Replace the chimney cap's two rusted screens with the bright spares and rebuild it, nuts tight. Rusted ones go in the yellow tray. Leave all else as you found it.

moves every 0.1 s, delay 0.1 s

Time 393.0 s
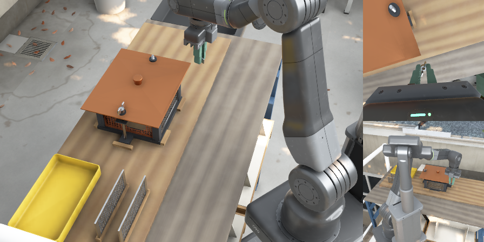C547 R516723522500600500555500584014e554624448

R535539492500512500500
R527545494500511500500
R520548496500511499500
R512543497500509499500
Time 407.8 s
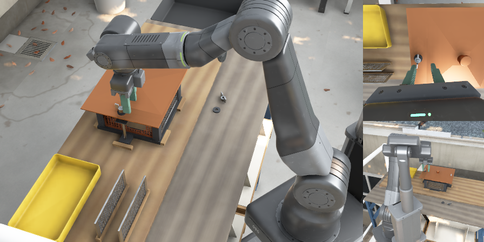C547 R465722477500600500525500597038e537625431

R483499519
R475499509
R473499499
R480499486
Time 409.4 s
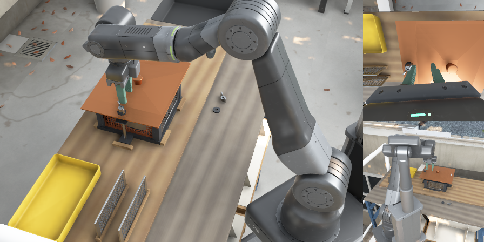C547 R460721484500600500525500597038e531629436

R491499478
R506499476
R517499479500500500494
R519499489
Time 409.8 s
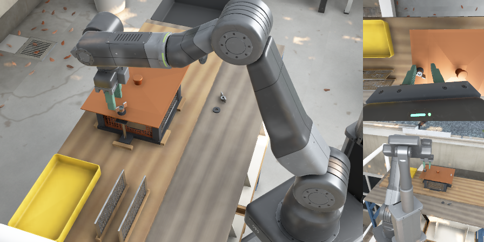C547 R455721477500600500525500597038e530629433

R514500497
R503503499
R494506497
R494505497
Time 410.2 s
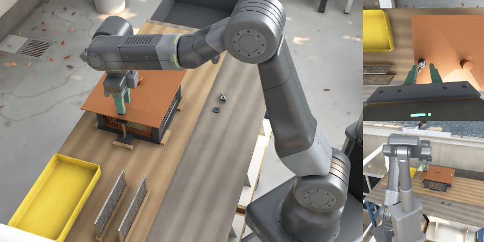C547 R460722474500600500525500597031e534627431

hold
hold
R501499499500500501469
hold
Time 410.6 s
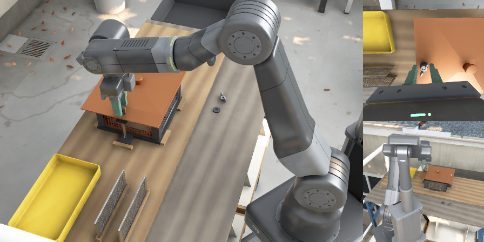C547 R458723474500600500525500597031e532628431

R501499500
hold
hold
hold
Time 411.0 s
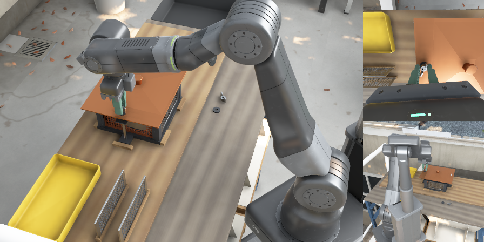C547 R458723474500600500525500597014e533628431

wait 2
R501498499
R501496499
R501495499
hold
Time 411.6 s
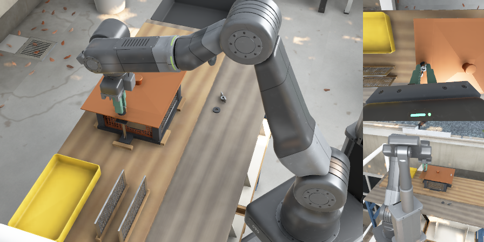C547 R458722474500600500525500597014e533627431

hold
hold
R502491499500501500500
R505483497500502500500
R518483490500504500500
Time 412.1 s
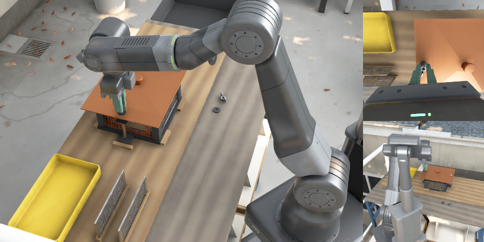C547 R458721474500600500526500597014e533627431

R531489484500506500500
R542496479500509500500
R547502476500511500500
R549507475500512500500
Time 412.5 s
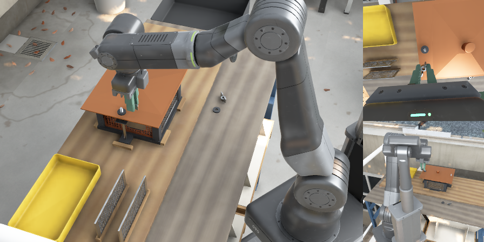C547 R470716468500600500534500594014e545621426

R548512475499512499500
R546518476499513499500
R543525477500513500500
R539532479500513500500
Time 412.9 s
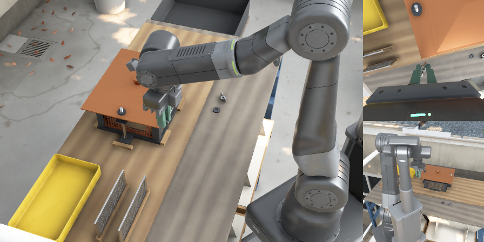C547 R490721457500600500551500586014e561616420

R533539482500513500500
R525545487500512500500
R518548491500511500500
R511544494500509500500
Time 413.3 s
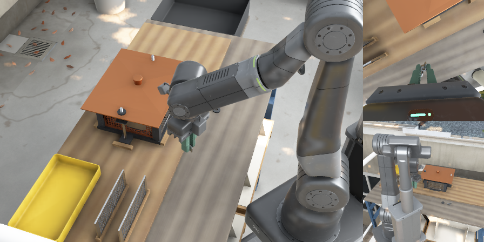C547 R505738450500600500567500575014e564616418

R506536496500507500500
R503526498500505500500
R502519499500503500500
R500513500
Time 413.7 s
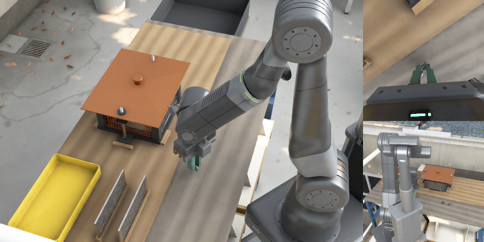C547 R508754448500600500575500567014e552619421

R500509500500501500529
R500510500
hold
hold
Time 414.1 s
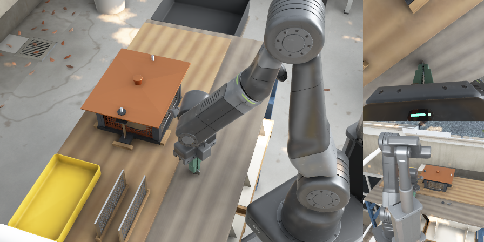C547 R508756448500600500576500566004e549619422

hold
R500497500500500500481
hold
hold
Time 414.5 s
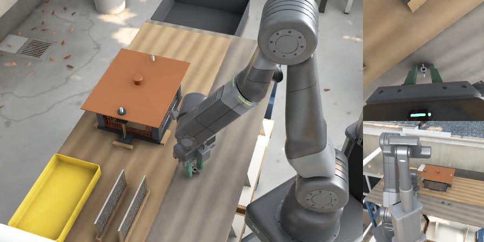C547 R508758448500600500576500565032e548620422

hold
hold
hold
R500491499500501500522
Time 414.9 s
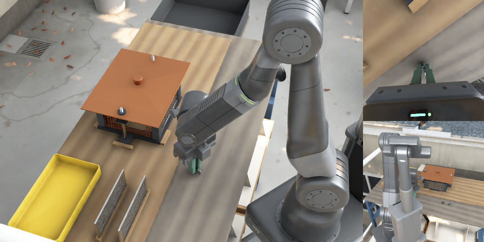C547 R508757448500600500576500565010e549619422

R500480500500503500528
R498466501500508500500
R495456503500513500500
R488451506500518500500
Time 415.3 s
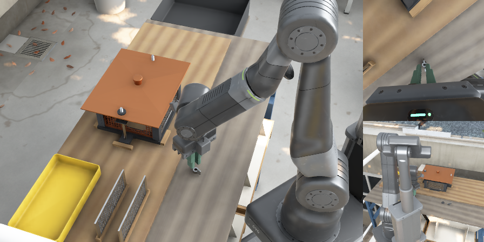C547 R507749448500600500579500561022e557617420

R480452510500521500500
R471457514500522500500
R464463518500523500500
R459472521500524499500
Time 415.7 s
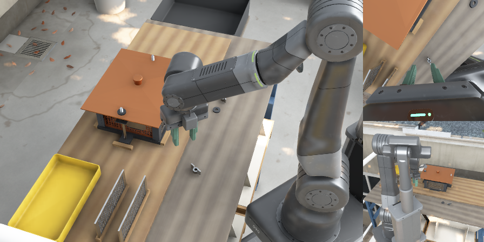C547 R499728453500600500594500535038e566615418

R455479523500524500500
R452486524500523500500
R452490525500523500500
R453495525501521500500
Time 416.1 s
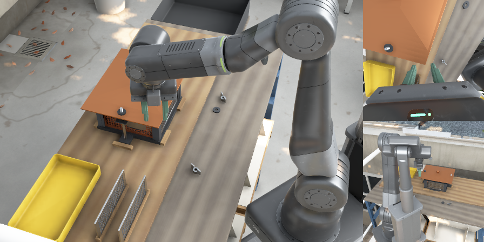C547 R480718463500600500600500500038e553618423

R455499523501519501500
R466508517500515501500
R479515511500510501500
R490517505501505501500
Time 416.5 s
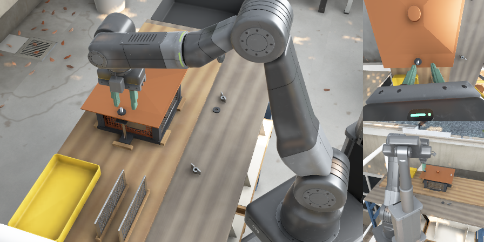C547 R461719472501600500596499472038e536626430

R497516501
R501512499500500500500
R502508499500500500462
hold
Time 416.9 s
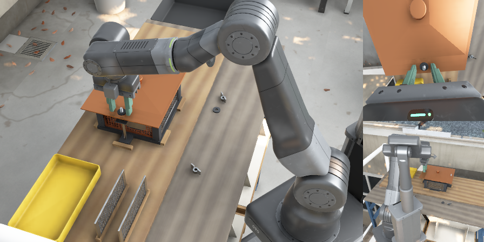C547 R458725474500600500595500467038e531628431

R501502499
hold
hold
hold
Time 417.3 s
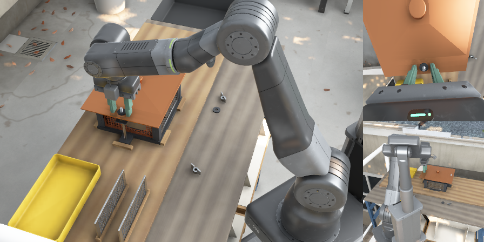C547 R458726474500600500594500467024e531628432

hold
hold
R501493499
R502484499
R504479499
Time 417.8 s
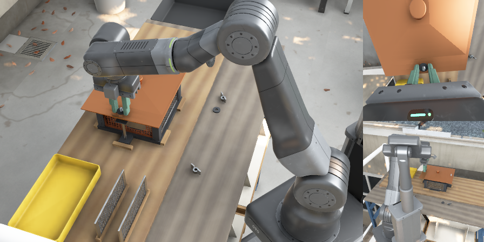C547 R458724474500600500594500467023e531628431

R509480498
R522487495
R535493492
R546499490
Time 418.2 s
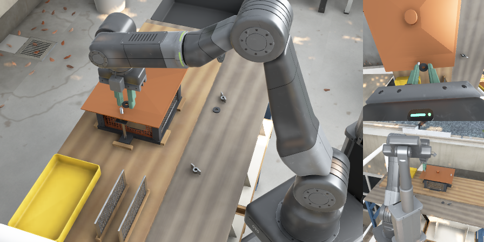C547 R465718472500600500595500467023e538625430

R551503489
R553508489
R552512489
R549518489
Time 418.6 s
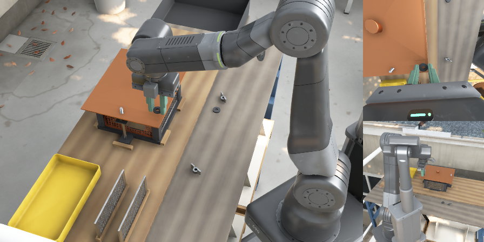C547 R486720468500600500595500467023e554618425

R546525489
R541533490
R535538492
R527544494
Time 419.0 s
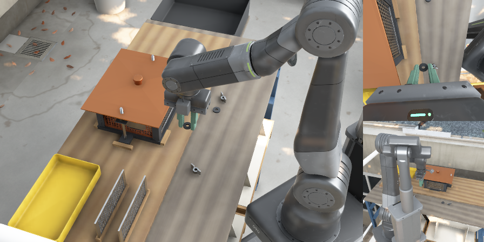C547 R505732464500600500595500467023e564616422

R519547495
R512543497
R506535498
R503526499
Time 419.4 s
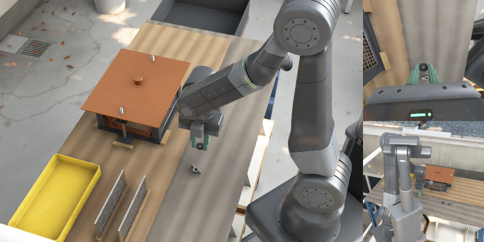C547 R513751462500600500595500467023e556618426

R501518499
R500512499
R501508499500500500515
hold
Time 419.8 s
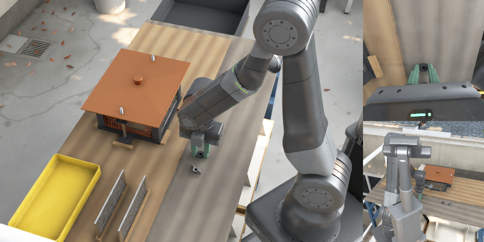C547 R513759462500600500595500467023e548621429

hold
hold
hold
hold
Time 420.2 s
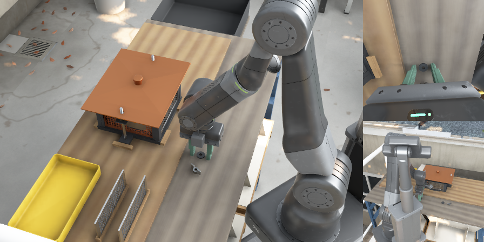C547 R513759462500600500595500467038e547621429

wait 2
R500493500500498500500
R500483500500495500508
R499469501500489500500
R497459502500483500500
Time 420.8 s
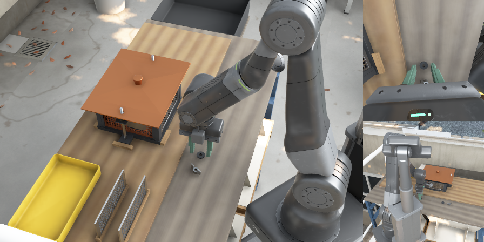C547 R513754462500600500596500473038e550620428

R493453506500477500500
R488452510500474500500
R483456515500473500500
R479461518500473500500
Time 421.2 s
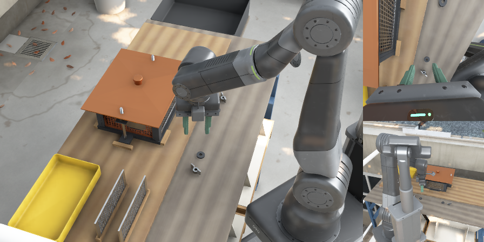C547 R509734466500600500600500507046e563616423

R475467521500473499500
R472472524501472499500
R470477527501472500500
R468482528500473500500
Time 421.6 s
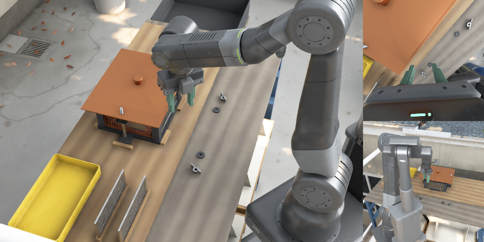C547 R497721476500600500588499547046e561616425

R466487530500473500500
R464490531500472500500
R463493533500473501500
R463497533500474501500
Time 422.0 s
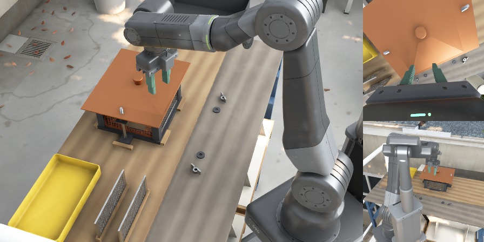C547 R482715489501600500562500579046e549621432

R467503529501477501500
R473509523501482500500
R485514514500489500500
R495517505500495501500
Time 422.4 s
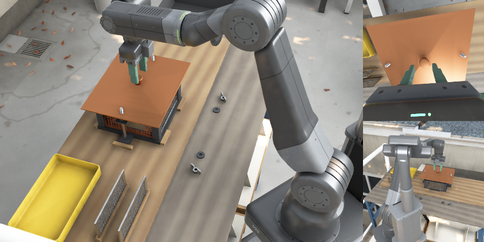C547 R469718501501600500535500594046e536629442

R500514500501498501500
R501510499501499500460
R501505499500500500460
R501501499500500500460
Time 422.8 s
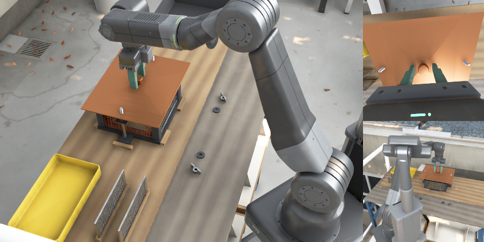C547 R468723502500600500532500595046e533631444

hold
R501499499500500500471
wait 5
R500491499
R500482499
